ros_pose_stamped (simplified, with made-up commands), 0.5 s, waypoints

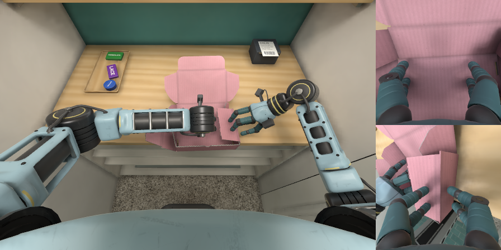R 416 -180 69, -2 62 -79, 3 -79 -62, 32, tips 18 -25 131, 19 24 130, -19 35 131, -19 -24 130. L 453 -42 23, 47 -2 -88, -4 -100 0, 111, tips 19 64 131, 19 -64 131, -19 -66 130, -19 66 130. Base. Head 0 60. Camera 118 -2 585, 51 0 -86, 0 -100 0
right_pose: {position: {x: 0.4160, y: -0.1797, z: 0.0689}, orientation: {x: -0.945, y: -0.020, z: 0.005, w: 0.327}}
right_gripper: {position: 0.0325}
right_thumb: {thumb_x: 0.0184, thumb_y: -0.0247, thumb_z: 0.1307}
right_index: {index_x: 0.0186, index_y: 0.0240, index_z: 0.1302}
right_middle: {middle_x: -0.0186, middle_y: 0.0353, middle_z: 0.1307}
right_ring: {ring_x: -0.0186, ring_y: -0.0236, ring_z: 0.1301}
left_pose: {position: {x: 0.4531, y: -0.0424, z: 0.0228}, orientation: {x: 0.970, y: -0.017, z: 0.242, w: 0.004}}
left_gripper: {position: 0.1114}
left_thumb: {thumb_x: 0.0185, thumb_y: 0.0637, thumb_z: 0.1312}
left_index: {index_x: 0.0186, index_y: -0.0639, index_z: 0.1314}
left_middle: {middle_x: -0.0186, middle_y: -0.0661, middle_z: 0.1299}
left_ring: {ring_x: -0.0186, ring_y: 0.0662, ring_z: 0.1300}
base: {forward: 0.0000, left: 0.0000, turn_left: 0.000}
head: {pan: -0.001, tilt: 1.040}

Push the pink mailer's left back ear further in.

right_pose: {position: {x: 0.4175, y: -0.1788, z: 0.0669}, orientation: {x: -0.945, y: -0.018, z: 0.005, w: 0.326}}
right_gripper: {position: 0.0269}
right_thumb: {thumb_x: 0.0184, thumb_y: -0.0237, thumb_z: 0.1308}
right_index: {index_x: 0.0186, index_y: 0.0209, index_z: 0.1294}
right_middle: {middle_x: -0.0186, middle_y: 0.0334, middle_z: 0.1307}
right_ring: {ring_x: -0.0186, ring_y: -0.0209, ring_z: 0.1300}
left_pose: {position: {x: 0.4531, y: -0.0424, z: 0.0528}, orientation: {x: 0.970, y: -0.018, z: 0.243, w: 0.003}}
left_gripper: {position: 0.0937}
left_thumb: {thumb_x: 0.0185, thumb_y: 0.0534, thumb_z: 0.1312}
left_index: {index_x: 0.0186, index_y: -0.0556, index_z: 0.1315}
left_middle: {middle_x: -0.0186, middle_y: -0.0535, middle_z: 0.1308}
left_ring: {ring_x: -0.0186, ring_y: 0.0535, ring_z: 0.1308}
base: {forward: -0.0001, left: 0.0001, turn_left: 0.001}
head: {pan: 0.002, tilt: 1.030}
